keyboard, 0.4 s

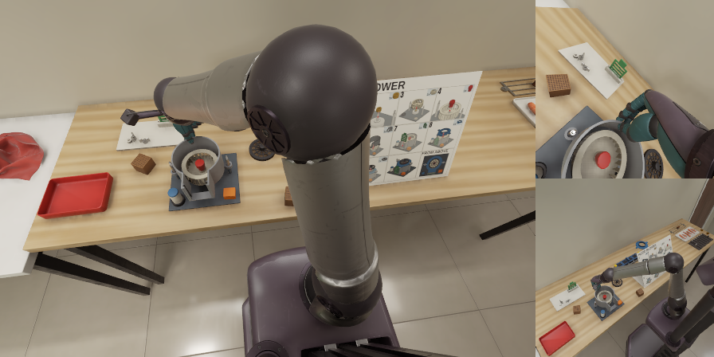R -220 531 455, 2 100 -8, -32 8 94, 0, tips 14 42 124, 24 51 126, 6 53 124, -10 43 56, -22 42 51. Base. Camera 646, 0 86 52, 100 0 0

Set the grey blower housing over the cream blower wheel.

> f23 i1
